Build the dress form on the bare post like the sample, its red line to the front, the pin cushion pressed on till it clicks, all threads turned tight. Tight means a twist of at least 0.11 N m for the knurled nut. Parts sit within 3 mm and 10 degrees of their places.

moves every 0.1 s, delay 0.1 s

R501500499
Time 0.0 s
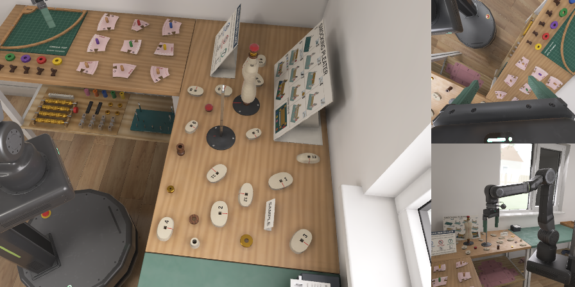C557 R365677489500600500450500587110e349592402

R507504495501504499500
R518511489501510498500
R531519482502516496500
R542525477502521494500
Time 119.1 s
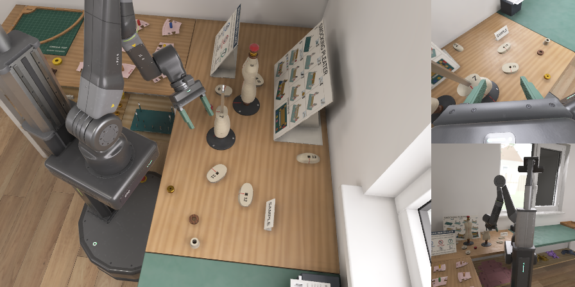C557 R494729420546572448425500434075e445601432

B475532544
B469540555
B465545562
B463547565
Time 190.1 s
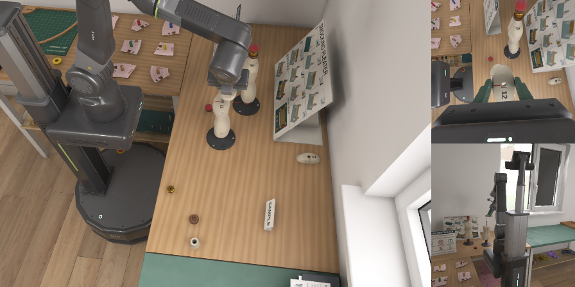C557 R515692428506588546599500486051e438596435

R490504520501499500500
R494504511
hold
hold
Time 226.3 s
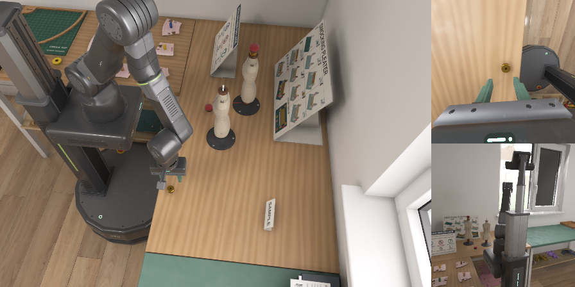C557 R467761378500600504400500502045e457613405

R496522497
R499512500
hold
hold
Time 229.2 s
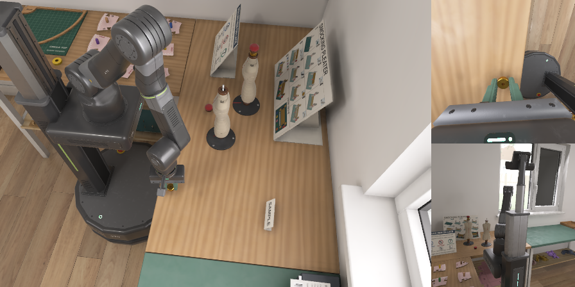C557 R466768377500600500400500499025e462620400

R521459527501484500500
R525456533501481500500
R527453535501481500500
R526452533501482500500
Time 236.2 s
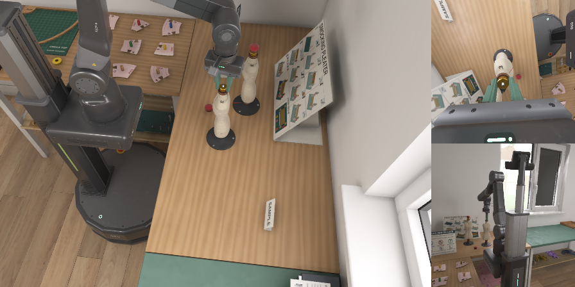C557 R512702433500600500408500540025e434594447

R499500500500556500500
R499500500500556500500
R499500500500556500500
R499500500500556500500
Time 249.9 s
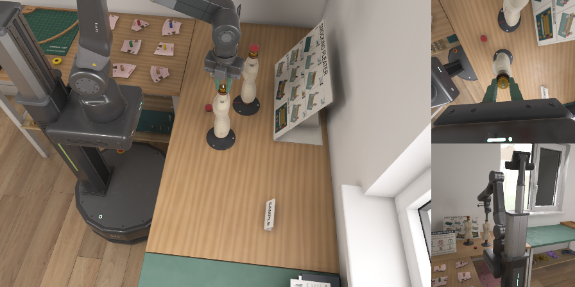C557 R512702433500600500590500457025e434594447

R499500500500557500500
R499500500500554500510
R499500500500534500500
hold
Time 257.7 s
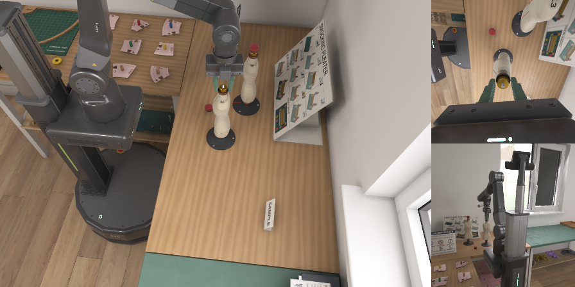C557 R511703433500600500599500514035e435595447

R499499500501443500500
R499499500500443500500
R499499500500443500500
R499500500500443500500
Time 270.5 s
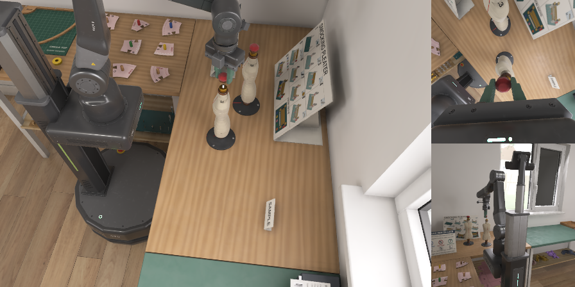C557 R512694435500600501581500441032e430593447

hold
hold
hold
hold
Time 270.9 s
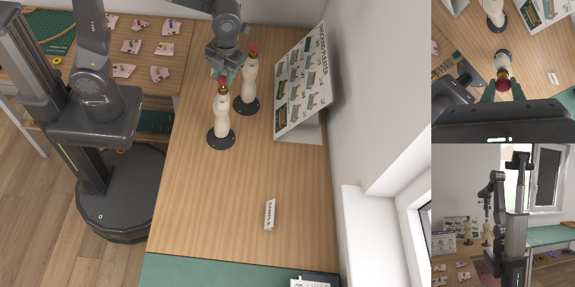C557 R512694433500600500580500440032e430593447

hold
hold
R500500500
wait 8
R499501500
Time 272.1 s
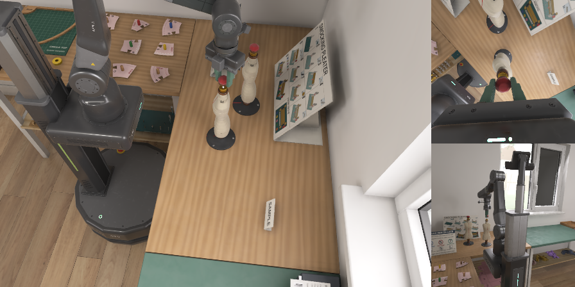C557 R512694433500600500580500440032e430593447

R499503500
R499505501
R499505501
R499504500
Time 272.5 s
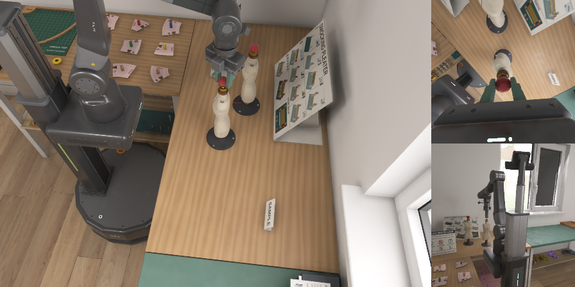C557 R512696433500600500580500440032e431594447

R499504500
R499505500
R499500500
hold
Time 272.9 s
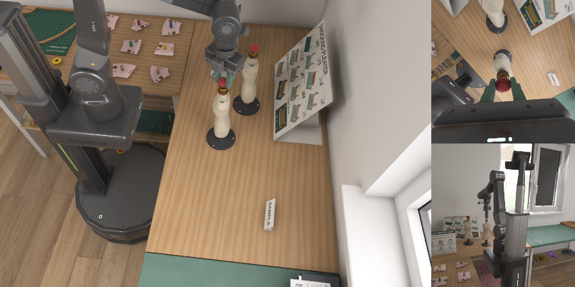C557 R512696433501600500580500440032e431594447

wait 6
R499501500
hold
R499502500
hold
hold
R500502500
R500502499
R499501499
R498502500
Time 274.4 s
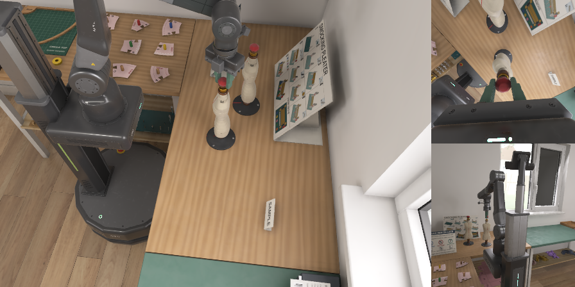C557 R512696433500600500580500440032e432594447

hold
hold
R499501501
hold
R499502501
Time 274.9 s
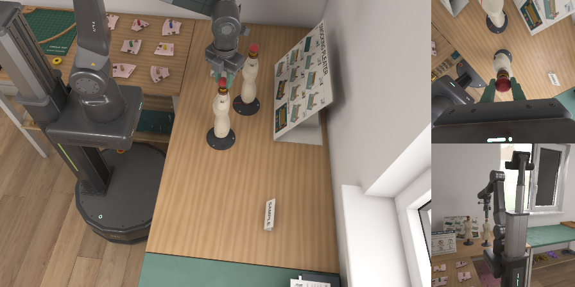C557 R512696433501600500580500440032e431594447

R500502501
R501502501
hold
R501502500
R500501499
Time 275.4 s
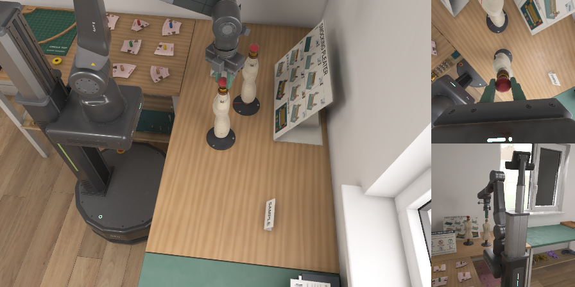C557 R512696433500600500580500440032e432594447

R499500500
R499500500
R499501500
R499502500
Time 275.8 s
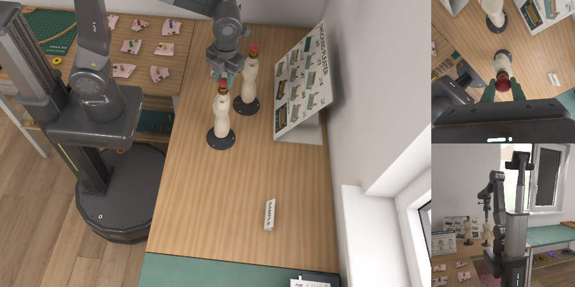C557 R512697433500600500580500440032e432594447

R499502500
R500502500
R499502500
R499502500
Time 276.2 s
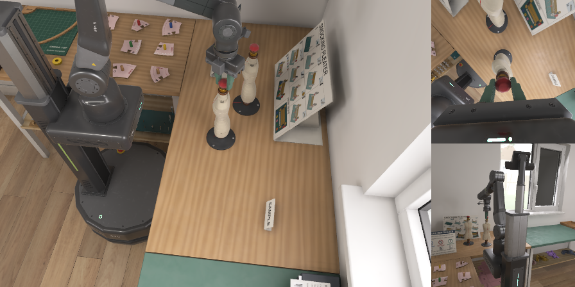C557 R512698433500600500580500440032e433594447

R499502500
R499503500
hold
hold
hold
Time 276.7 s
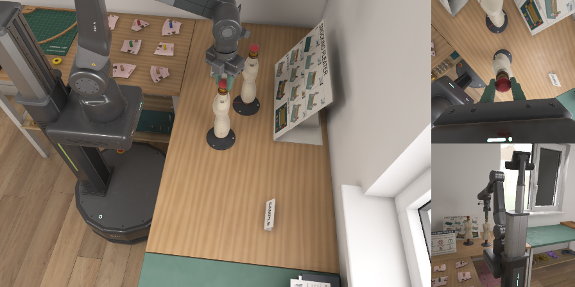C557 R512699433500600500580500440032e433594447

hold
hold
R499500500
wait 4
R500503500
R500505500
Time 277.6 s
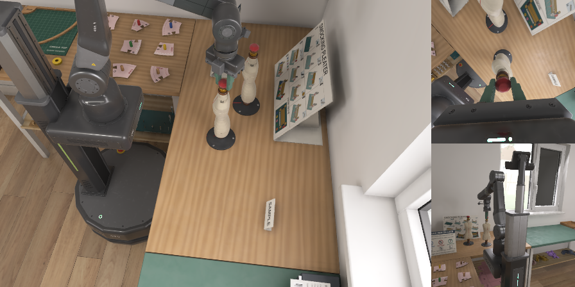C557 R512698433500600500580500440032e433594447

R499506500
R499507500
R499509500
R499510500
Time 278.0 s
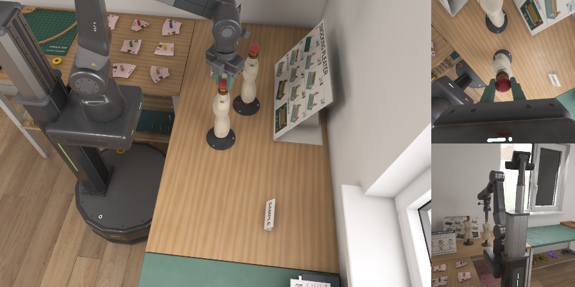C557 R512699433501600500580499440032e433594447

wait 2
R499511500
R499512500
R499513500
R499514500
R499515500
hold
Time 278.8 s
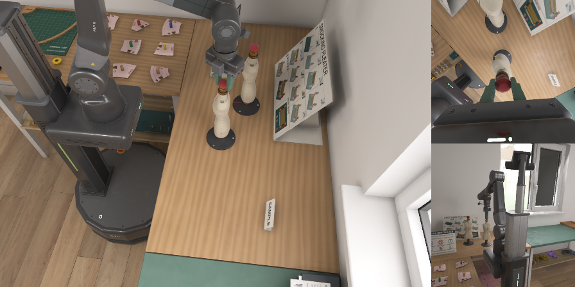C557 R512699433501600500580499440032e433594447

R499515500
hold
hold
hold
R499510500
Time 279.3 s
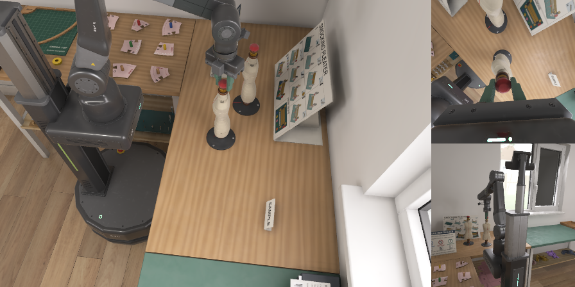C557 R512699433501600500580499440032e433594447

R499506500
R499503500
R499500500
R499499500
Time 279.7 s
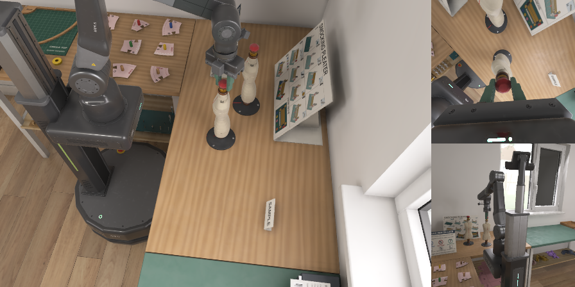C557 R512699433501600500580499440032e433594447

hold
hold
R499500500
R499501500500500501524
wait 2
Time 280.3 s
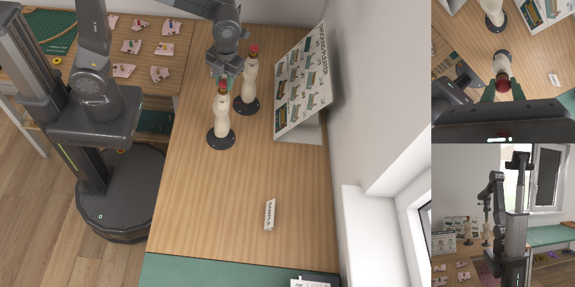C557 R512699433501600500580499440032e433594447

hold
R499498500
R499486500
R499473500
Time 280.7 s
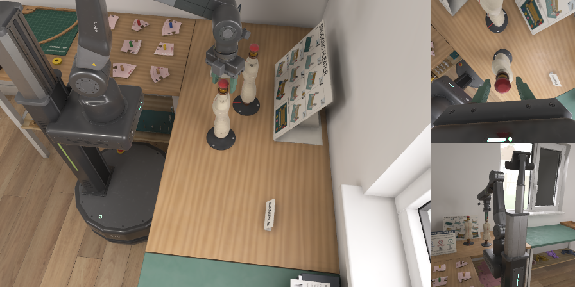C557 R512699433500600500580500440056e433594447

R499464500
R499461500
R499466500
R499475500
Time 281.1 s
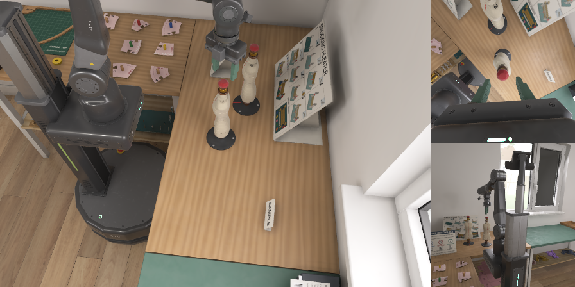C557 R512683433500600500580500440056e427592447

R499487500
hold
hold
R499500500
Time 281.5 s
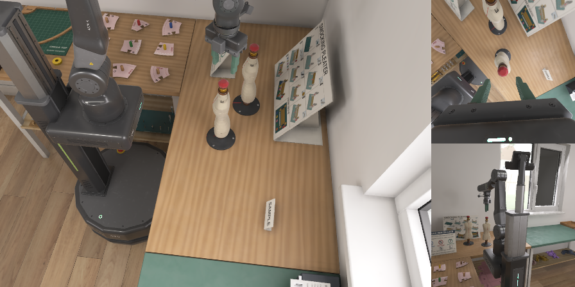C557 R512678433500600500580500440056e425592447

hold
hold
hold
hold
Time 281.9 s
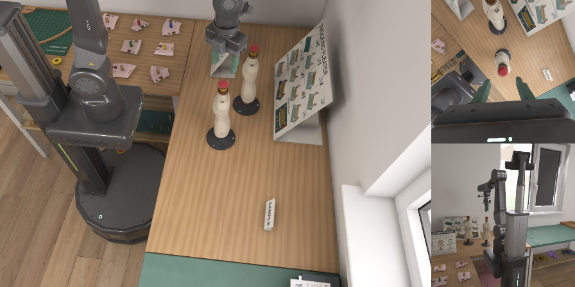C557 R512678433500600500580500440056e425592447

hold
hold
hold
hold
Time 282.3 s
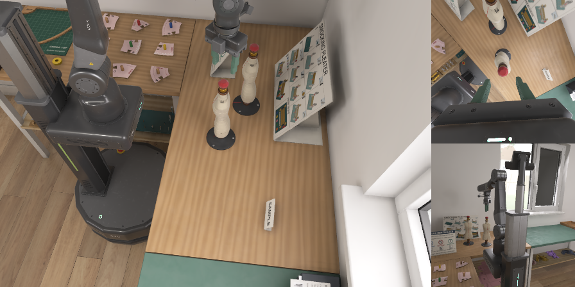C557 R512678433500600500580500440056e425592447

done
